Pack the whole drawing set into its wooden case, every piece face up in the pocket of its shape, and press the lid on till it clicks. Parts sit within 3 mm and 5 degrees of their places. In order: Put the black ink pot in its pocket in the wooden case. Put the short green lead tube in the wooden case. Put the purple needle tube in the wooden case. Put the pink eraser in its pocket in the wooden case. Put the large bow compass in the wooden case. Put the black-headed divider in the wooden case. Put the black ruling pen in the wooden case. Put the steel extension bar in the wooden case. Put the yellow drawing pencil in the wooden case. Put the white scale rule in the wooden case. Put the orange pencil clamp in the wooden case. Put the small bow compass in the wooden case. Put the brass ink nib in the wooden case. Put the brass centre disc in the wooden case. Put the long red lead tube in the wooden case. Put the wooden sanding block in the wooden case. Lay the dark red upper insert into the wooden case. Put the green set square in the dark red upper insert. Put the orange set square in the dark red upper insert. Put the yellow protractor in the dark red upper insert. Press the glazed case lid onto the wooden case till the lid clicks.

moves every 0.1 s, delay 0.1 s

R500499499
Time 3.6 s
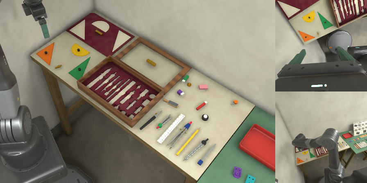C553 R408721497500600500548501412110e398620415

B503498498
B512493491
R502500499 B523485483
B533478475
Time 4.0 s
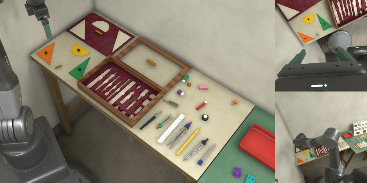C553 R413721496500600500546500411110e401620414

B541472469
B547469465
B550467463
B550466462
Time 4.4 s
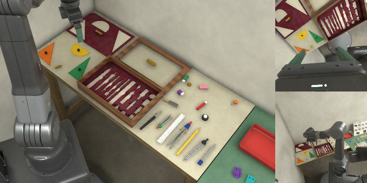C553 R448721490500600500537500407110e425620411

B547468464
B542472468
B534477474
B525483481
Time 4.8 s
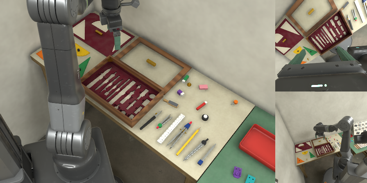C553 R484721481500600500528500404110e454620404

B514491489
hold
hold
hold
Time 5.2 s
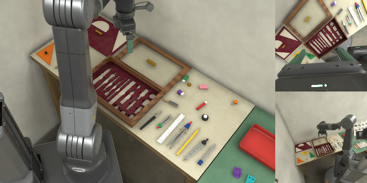C553 R492721478500600500525501403110e463620401

hold
hold
hold
hold
R500501499
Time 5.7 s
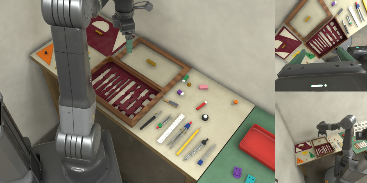C553 R492721478500600500525500403110e463620401

R500506499e500507500
R500514499e500515500
R500521499e500520500
R500525499e500521502
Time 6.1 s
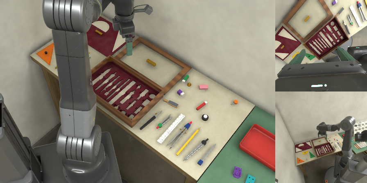C553 R492726478500600500525500403110e463623401

R501524499e500521502
R501519499e500520500
R500518498e500520499
R500519499e500520499
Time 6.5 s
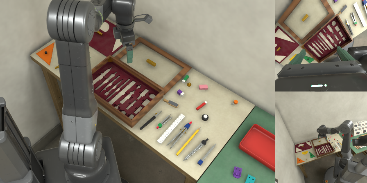C553 R492736478500600500525500403110e463632402

R500520499e500521500
R500516499e500520498
R500509499e499516497
hold
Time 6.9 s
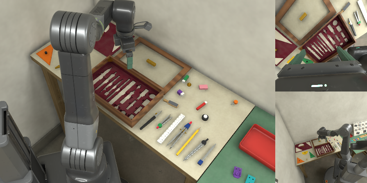C553 R492744478500600500525500403110e463641401

hold
hold
hold
hold
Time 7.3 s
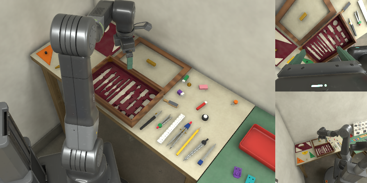C553 R492744478500600500525500403110e463643401

R505504496500499500460
R511508493500498500460
R520511489500496500460
R529513484500494500500
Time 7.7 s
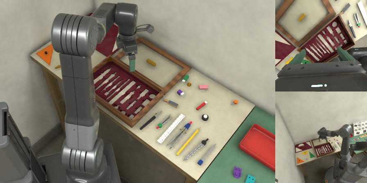C553 R495747476500600500527500404104e464643401

R538515478500492500460
R545516475500490500460
R548518474500490500475
R548519474500490500500
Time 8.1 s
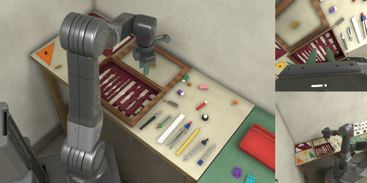C553 R513754467499600500540501408028e469644402

R549520473500490499500
R549520473500490499500
R548520473500490499500
R548520473500490499500
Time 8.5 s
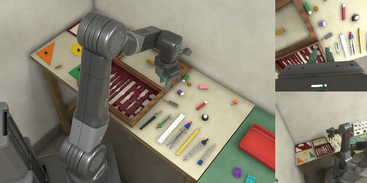C553 R534763455499600501553501415028e480646405

R549520473500489499500
R549519474500489499500
R548519474499490500500
R547518475500490499500
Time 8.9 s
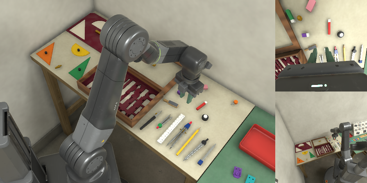C553 R556772443499600500566501425028e494651407

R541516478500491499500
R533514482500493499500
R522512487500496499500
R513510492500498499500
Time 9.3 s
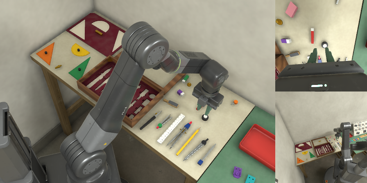C553 R573779434499600500575501434028e508658408

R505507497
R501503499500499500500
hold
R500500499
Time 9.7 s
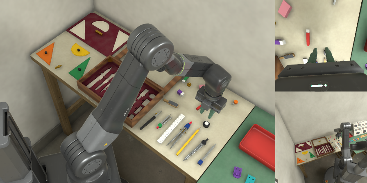C553 R575782433499600500576501435028e511660408

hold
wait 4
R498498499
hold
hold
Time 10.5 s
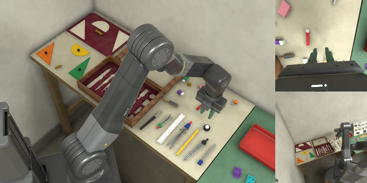C553 R575782433500600500576501435028e511660408

hold
R500497498
R500494496
R500494490
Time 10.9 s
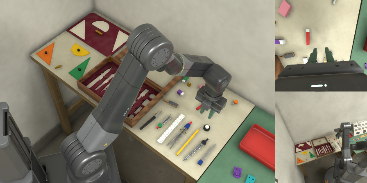C553 R575781432500600500576501435028e511660408

R499497483
R500502478
R500505476
R500507481499500499500
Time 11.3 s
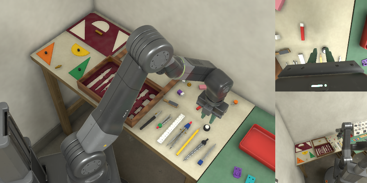C553 R575781425500600500576501435028e511659405

R499508488
R500510495
R500511498
R499507500
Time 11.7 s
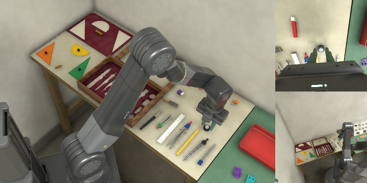C553 R575785421500600500576499435028e513659403

hold
hold
R499500499500500500472
hold
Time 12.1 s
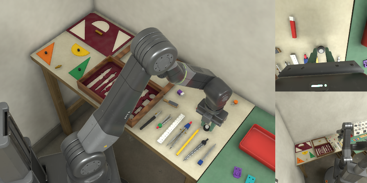C553 R575786421500600499576499435028e514660404

hold
hold
hold
hold
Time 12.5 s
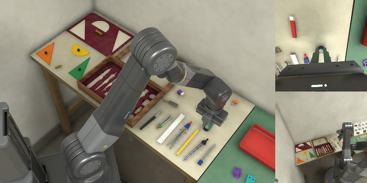C553 R575786421500600499576499435014e514660404

R496492502
R491483506
R482478512501500499500
R473478518502500499500
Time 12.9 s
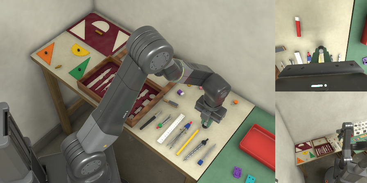C553 R572782423501600500576499435014e511658403

R465480524502500499500
R459482528502500499500
R456484530502500499500
R456486530502500499500
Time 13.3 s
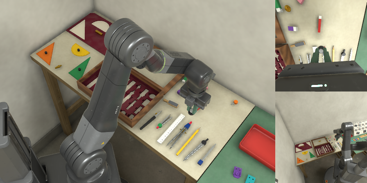C553 R556773434503600502576499435014e497651403

R456489530502500499500
R456491530502500499500
R457493530502500499500
R458497529502500499500
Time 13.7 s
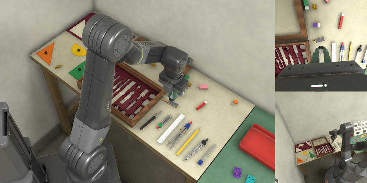C553 R537769448505600504576499435014e484647403

R463501526502500499500
R470506521502500500500
R480512514502500500500
R488518508
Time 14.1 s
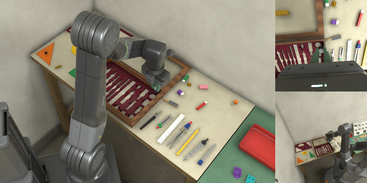C553 R522770459507600507576499435014e476646405

R495522503
R499522501
R500518499
R500511499
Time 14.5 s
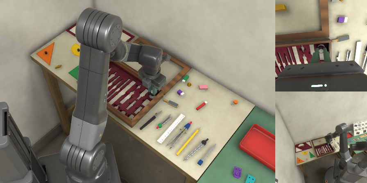C553 R520780460506600507576500435014e478649412

R500504499
R500501499
hold
hold
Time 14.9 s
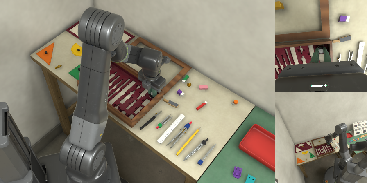C553 R520782460507600507576500435014e479650415

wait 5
R500500499
R500501498
R500503498
R500503499500500501500
R500504499496500504500
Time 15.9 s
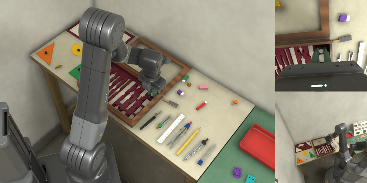C553 R520783460506600507576500435014e479650415

R500506500493500506500
R500505499495500504500
R499505499498500502500
hold
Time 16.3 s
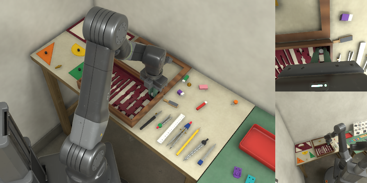C553 R520784460501600500576500435014e481652418

hold
R500501498
R500498498
hold
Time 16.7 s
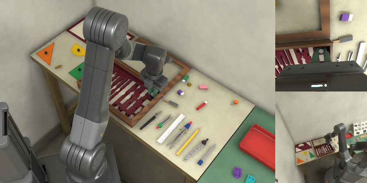C553 R520784460500600500576500435014e481652418

R499498499
R499500500
R500502499
R500503499
